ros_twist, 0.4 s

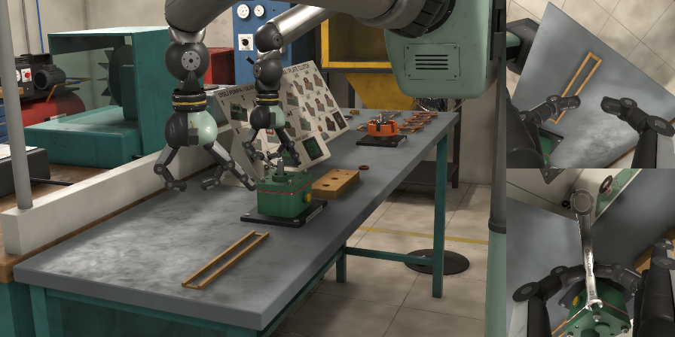R 533 -187 95, 3 5 -100, -77 -64 -5, 7, tips 0 -15 129, 23 87 142, 0 10 132, -23 79 145. L 414 377 179, 1 0 -100, 87 49 1, 24, tips 0 22 129, 23 -102 129, 0 -20 130, -23 -101 131. Base. Camera -187 1353 511, 43 -87 -25, -90 -43 -4

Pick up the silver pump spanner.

right_twist: {linear: {x: 0.000, y: 0.002, z: 0.002}, angular: {x: -0.11, y: 0.12, z: 0.00}}
right_gripper: {position: 0.000}
right_thumb: {thumb_x: 0.000, thumb_y: 0.000, thumb_z: 0.000}
right_index: {index_x: 0.000, index_y: 0.000, index_z: 0.000}
right_middle: {middle_x: 0.000, middle_y: -0.004, middle_z: -0.001}
right_ring: {ring_x: 0.000, ring_y: 0.000, ring_z: 0.000}
left_twist: {linear: {x: -0.001, y: -0.001, z: 0.001}, angular: {x: 0.00, y: 0.00, z: 0.00}}
left_gripper: {position: 0.024}
left_thumb: {thumb_x: 0.000, thumb_y: 0.000, thumb_z: 0.000}
left_index: {index_x: 0.000, index_y: 0.000, index_z: 0.000}
left_middle: {middle_x: 0.000, middle_y: 0.000, middle_z: 0.000}
left_ring: {ring_x: 0.000, ring_y: 0.000, ring_z: 0.000}
cmd_vel: {linear: {x: 0.000, y: 0.000}, angular: {z: 0.000}}
